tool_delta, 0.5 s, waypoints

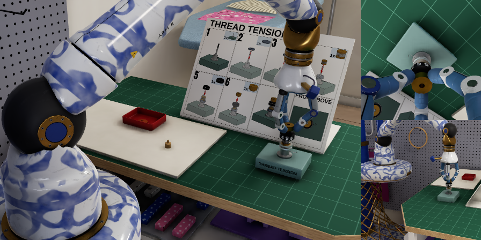R 260 440 931, 0 100 0, -94 0 35, 20, tips 0 -17 146, 17 9 146, -15 10 147. Base. Camera 551, 1 42 91, 100 -2 0

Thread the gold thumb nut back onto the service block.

R499500500500500628485t500505498i492496496m508494496 B500500500
